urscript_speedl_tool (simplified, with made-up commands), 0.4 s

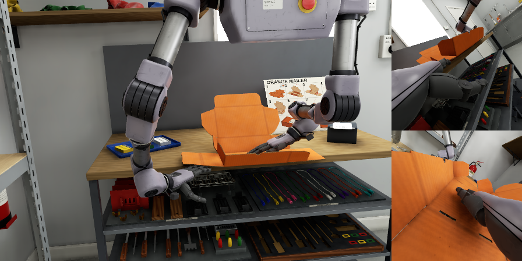R 291 448 1209, -23 97 -7, -97 -23 -3, 29, tips 56 104 74, 30 143 97, 5 154 102, -20 145 98, -44 122 86. L -24 489 1062, 38 82 42, -55 57 -61, 96, tips 77 -29 107, 30 -143 97, 5 -153 103, -20 -144 97, -44 -122 85. Base. Camera 1214, -1 23 97, 100 4 0

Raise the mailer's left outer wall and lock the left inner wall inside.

right: speedl(in_tool([0.000, 0.000, 0.000, 0.00, 0.00, 0.00]), a=5)
right: rq_move(217)
right: set_thumb([0.000, 0.000, 0.000])
right: set_index([0.000, 0.000, 0.000])
right: set_middle([0.000, 0.000, 0.000])
right: set_ring([0.000, 0.000, 0.000])
right: set_little([0.000, 0.000, 0.000])
left: speedl(in_tool([-0.042, -0.069, -0.056, -0.07, 0.35, 0.52]), a=5)
left: rq_move(1)
left: set_thumb([0.000, 0.000, 0.000])
left: set_index([0.000, 0.000, 0.000])
left: set_middle([0.000, -0.003, -0.008])
left: set_ring([0.001, -0.003, -0.001])
left: set_little([0.000, 0.000, 0.000])
set_base([0.000, 0.000, 0.000])
